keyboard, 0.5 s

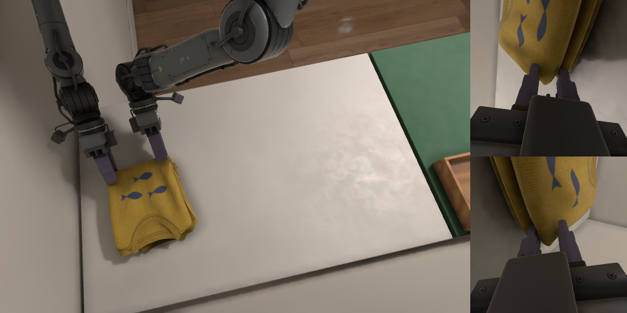R -347 699 195, 21 63 -75, 26 -77 -58, 28. L -222 699 253, 21 62 -76, -26 78 57, 28. Base. Camera 764, -3 94 33, 100 3 0

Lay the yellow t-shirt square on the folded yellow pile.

R> a4 r5 w21 L> a4 r5 w21
